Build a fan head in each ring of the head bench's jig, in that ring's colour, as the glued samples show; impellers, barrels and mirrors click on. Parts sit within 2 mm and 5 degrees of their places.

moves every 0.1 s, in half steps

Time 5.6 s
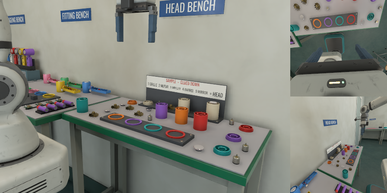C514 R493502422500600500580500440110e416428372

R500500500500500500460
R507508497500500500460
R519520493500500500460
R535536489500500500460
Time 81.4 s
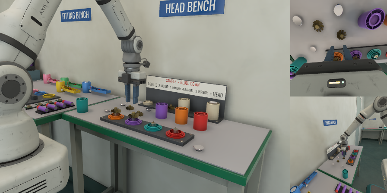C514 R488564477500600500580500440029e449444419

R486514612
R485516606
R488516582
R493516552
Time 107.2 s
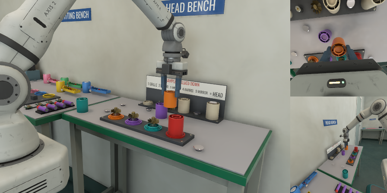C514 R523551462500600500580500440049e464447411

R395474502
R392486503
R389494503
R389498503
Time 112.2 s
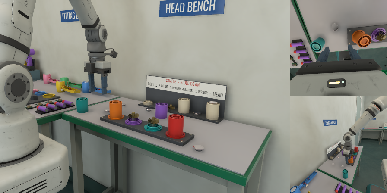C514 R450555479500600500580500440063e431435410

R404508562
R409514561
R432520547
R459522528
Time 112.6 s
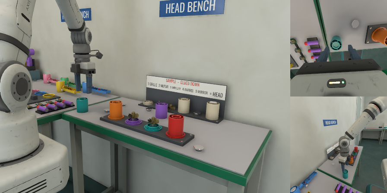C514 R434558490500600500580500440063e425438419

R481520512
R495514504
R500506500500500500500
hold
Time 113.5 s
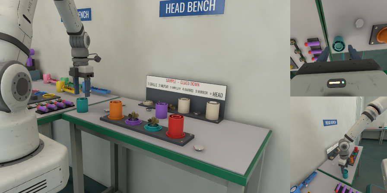C514 R432562490500600500580500440063e424440422

R498538496
R499534497
R498524499
R500514500500500500460
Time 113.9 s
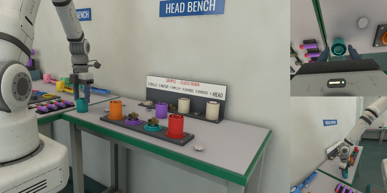C514 R432569490500600500580500440063e425443426

R500504500500500500460
R502500501500500500460
hold
R502500501500500500460
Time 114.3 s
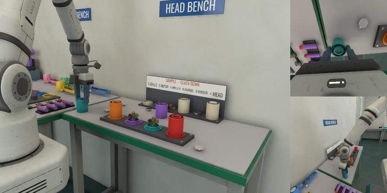C514 R432569490500600500580500440049e425443427

R500500500500500500490
R500496500500500500490
R500486500500500500490
R501470498
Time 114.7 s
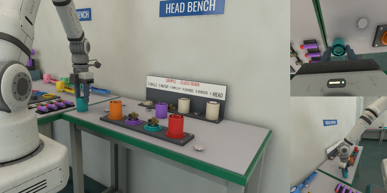C514 R432567490500600500580500440048e425443426

R509446494
R520426487
R538420474
R558428461
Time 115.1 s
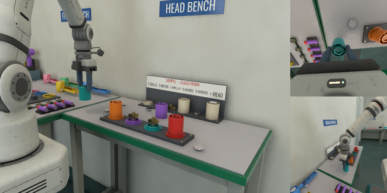C514 R438552486500600500580500440048e425437416

R574444450
R583462444
R587478441
R589490438
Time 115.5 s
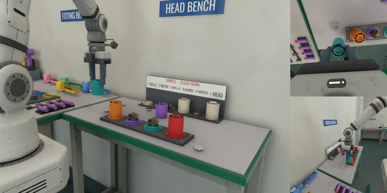C514 R453545476499600500580501440048e429433404

R591496439
R591500439
R591502439
R591502439
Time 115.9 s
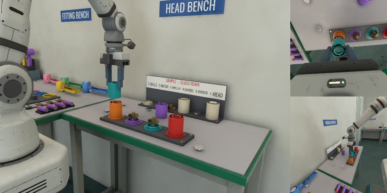C514 R474545461499600500580501440048e433432398

R591500439
R592502437
R592504437
R591508439
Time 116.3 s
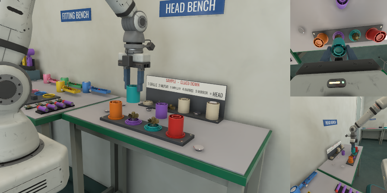C514 R491545450500600500580500440048e439432395

R590514441
R586522443
R563528460500500500500
R538530477
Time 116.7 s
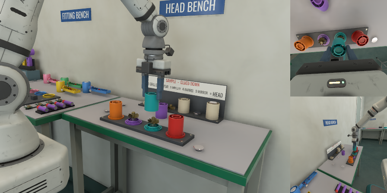C514 R508550438499600500580501440048e448434395

R515524491
R504514498
hold
hold
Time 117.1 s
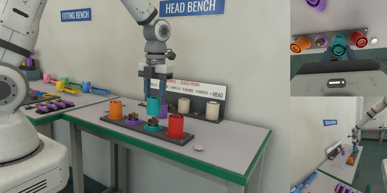C514 R510552437500600500580500440048e451435396

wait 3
R499510497
R499522497
R498532499
R500536500
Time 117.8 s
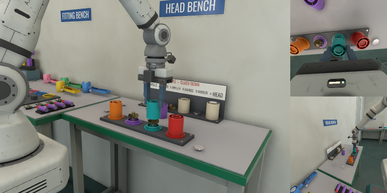C514 R509556437500600500580500440048e452436397

R498534499
R500530500
R500522500
R500518500
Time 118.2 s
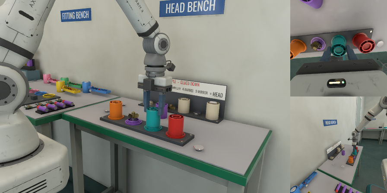C514 R509563437500600500580500440048e456438400

R500518500
R500522500
R500528500
R500530500
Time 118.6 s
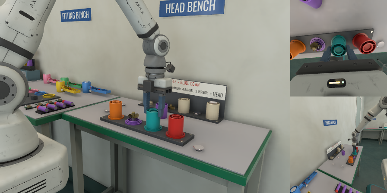C514 R509564437500600500580500440048e457439400

R500530500
hold
R500516500
R500508500
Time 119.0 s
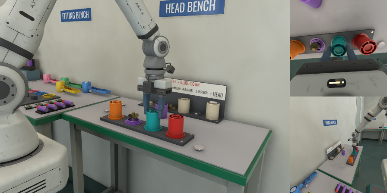C514 R509565437500600500580500440048e457439400

R500502500
R500498500500500500514
hold
hold
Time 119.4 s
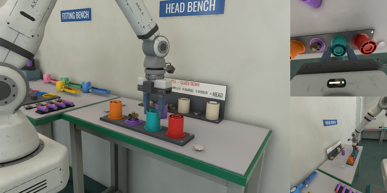C514 R509565437500600500580500440051e456439400

hold
hold
hold
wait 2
R501482498
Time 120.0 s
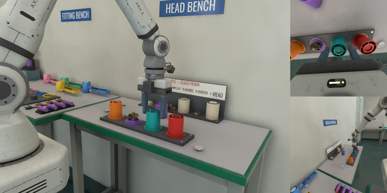C514 R509564437500600500580500440062e457439400

R501466503
R505454522
R511458547
R520472574
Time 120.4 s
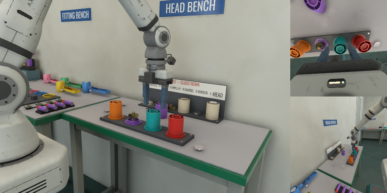C514 R511556442500600500580500440062e454437400

R523490590
R525500596
R525504596
R525508596500500500500
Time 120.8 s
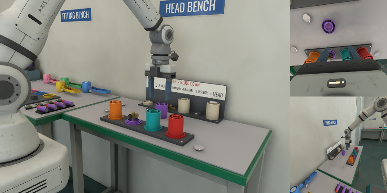C514 R515555459500600500580500440062e459444410

R522514592
R517520567
R509522539
R505518515
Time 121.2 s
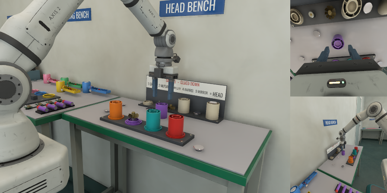C514 R519559476500600499580500440062e464451420

R501512506
hold
hold
hold
hold
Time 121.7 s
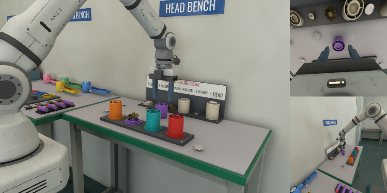C514 R519560476500600500580500440062e465452421

hold
R498516499
R497532498
R497538498
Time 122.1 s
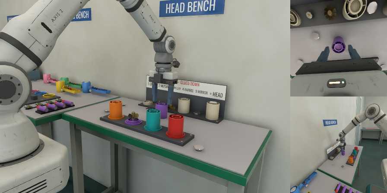C514 R519565476500600500580500440062e465453421

R498532499
R499522497
R500512500500500500460
R500504500500500500460
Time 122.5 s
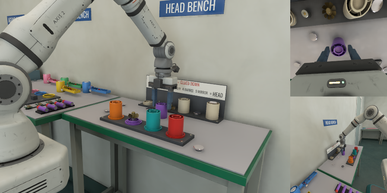C514 R519569476500600500580500440061e467455423

R502500501500500500460
R502498501500500500460
R502498501500500500490
R500500500500500500490
R498498499500500500490
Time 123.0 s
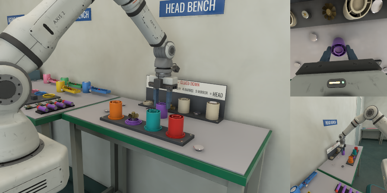C514 R519569476500600500580500440049e467455423

R498488499
R497474498
R485458486
R470448472
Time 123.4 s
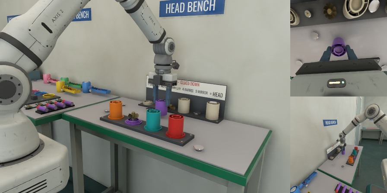C514 R519565476500600500580500440049e465452421

R452446456
R441454444
R435466438
R433472437
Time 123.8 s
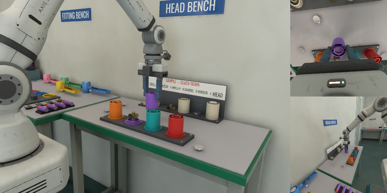C514 R507554464500600500580500440049e454441410

R432476436
R435480438
R450492452
R467504470
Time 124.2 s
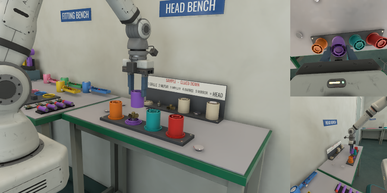C514 R493551452500600500580500440049e443434400

R485508486
R496508495
hold
hold
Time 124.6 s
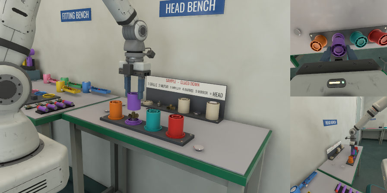C514 R492552450500600500580500440049e443434399

hold
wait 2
R497510501
R496522500
R496534500
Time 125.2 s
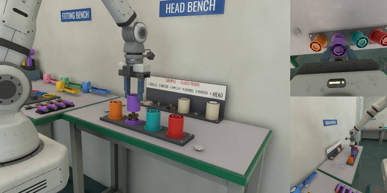C514 R491555450500600500580500440049e444434400

R498536499
R500534500
R500530500
R500524500
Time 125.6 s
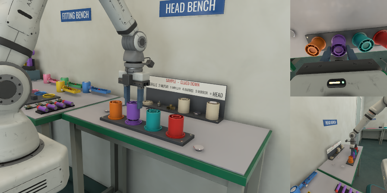C514 R491561450500600500580500440049e447436404

R500518500
R500516500
R500522500
R500524500
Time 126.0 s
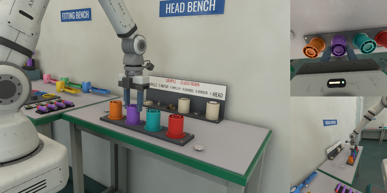C514 R491565450500600500580500440049e448437405

R500524500
R500524500
hold
R500516500
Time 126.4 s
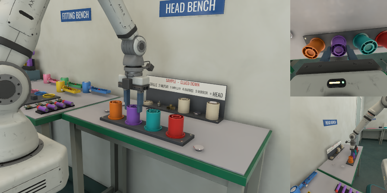C514 R491565450500600500580500440049e448437405

R500508500
R500502500
R500498500500500500513
hold
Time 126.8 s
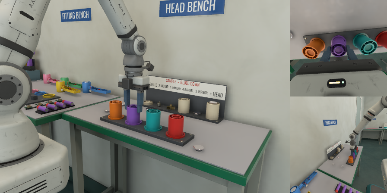C514 R491565450500600500580500440049e448437405

hold
hold
hold
hold
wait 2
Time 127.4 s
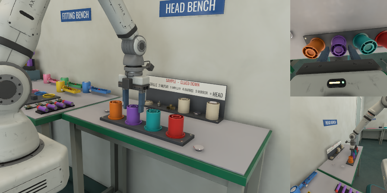C514 R491565450500600500580500440062e448437405

R500480500
R496462502
R481454523
R462460549500500500482
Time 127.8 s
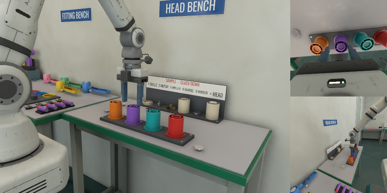C514 R489558452500600500580500440062e444435402

R445474572
R436488583
R431500587
R431506587
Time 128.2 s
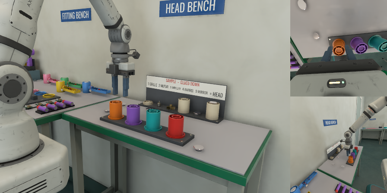C514 R475555471500600500580500440044e440436408

R432514585
R436526583
R442550572
R454568558
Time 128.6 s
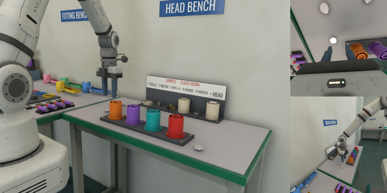C514 R462562487500600500580500440044e437441421

R473566535
R489550514
R498530503
R500516500
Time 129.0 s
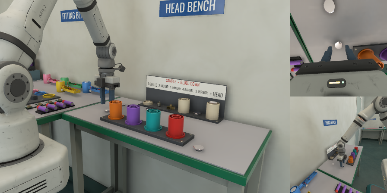C514 R460572491500600500580500440044e438447429

hold
hold
hold
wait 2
R497510498
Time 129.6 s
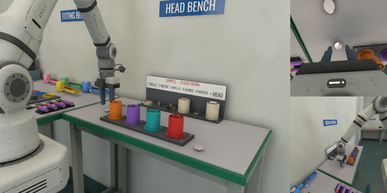C514 R460572491500600500580500440044e438447430

R497520498
R497522498
R498518499
R498514499
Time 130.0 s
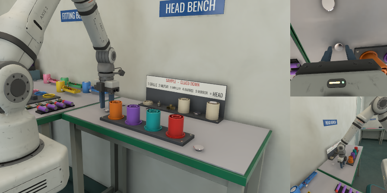C514 R459577490500600500580500440044e439448432

R500510500500500500460
R502504501500500500460
R502500501500500500460
R502500501500500500466
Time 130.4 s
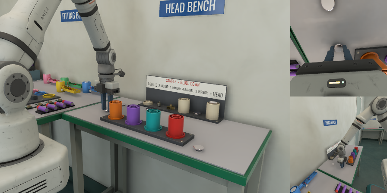C514 R459578490500600500580500440029e439449432

R500500500
hold
R500498500
R500488500
R501474498
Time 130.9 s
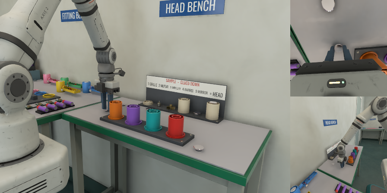C514 R459577491500600500580500440028e439449432

R503454492
R508436484
R516430467
R525432452
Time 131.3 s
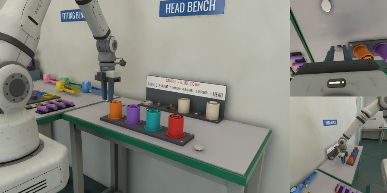C514 R462563486500600501580500440028e437443423

R534444439
R538458429
R538468425
R537474426
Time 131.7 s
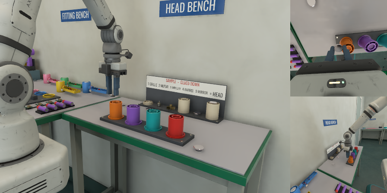C514 R470554471500600501580501440028e437436410

R529488443
R518504464
R508510484
R503508495
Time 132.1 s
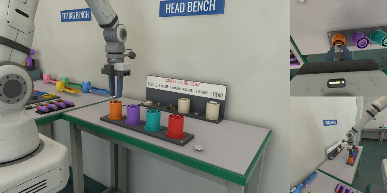C514 R473555464500600500580500440028e437434404

hold
hold
R500500500
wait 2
R500508500
R498516499
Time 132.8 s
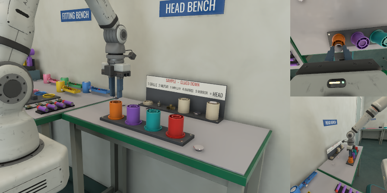C514 R473556464500600500580500440028e438434405

R500518500
R500514500
R500512500
R500512500
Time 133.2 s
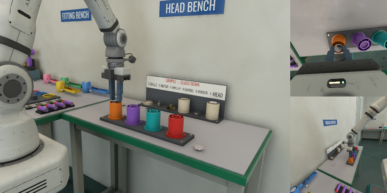C514 R473559464500600500580500440028e439435407

R500514500
R500514500
R498520499
R498524499
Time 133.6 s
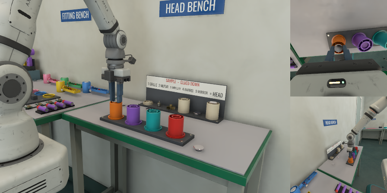C514 R473560464500600501580500440028e439436408

R498526499
hold
R498526499
hold
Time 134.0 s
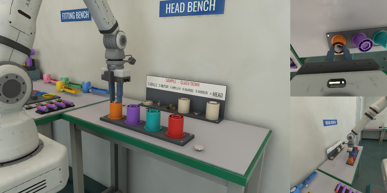C514 R473560464501600501580500440028e439436408

R500516500
R500510500
R500504500
R498500499499500502514
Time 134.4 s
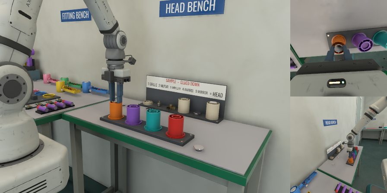C514 R473560464500600500580500440028e439436408

hold
R500500500
hold
hold
hold
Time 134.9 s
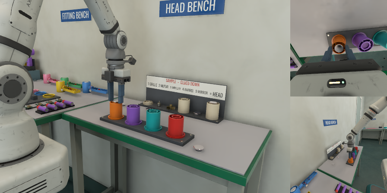C514 R473560464500600500580500440042e439436408

R500484507
R500472519
R502472546
R504482576
